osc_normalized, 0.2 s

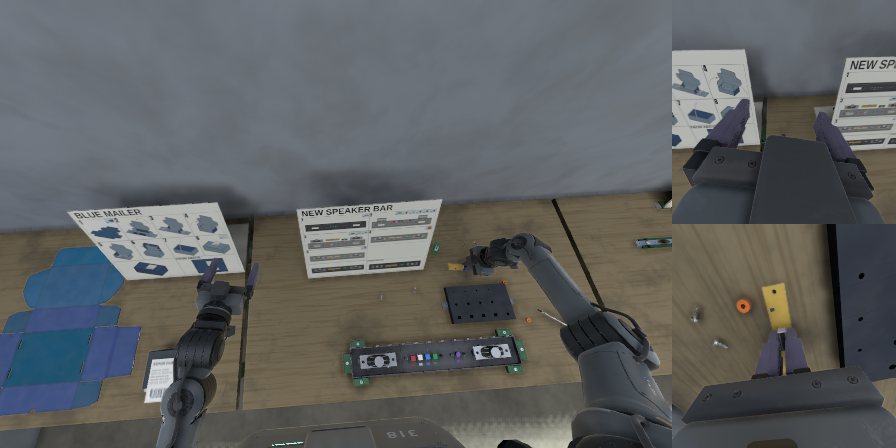R 379 -528 16, 0 0 -100, -99 12 0, 11. L 371 252 312, 89 -6 -46, -15 -98 -15, 94. Base. Head -4 68. Camera 217 -4 946, 38 -3 -93, -7 -100 0

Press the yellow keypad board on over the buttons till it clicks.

[0.000, 0.000, 0.000, 0.000, 0.000, 0.000, 0.82, 0.000, 0.000, 0.000, 0.000, 0.000, 0.000, -1.00, 0.000, 0.000, 0.000, 0.000, 0.000]
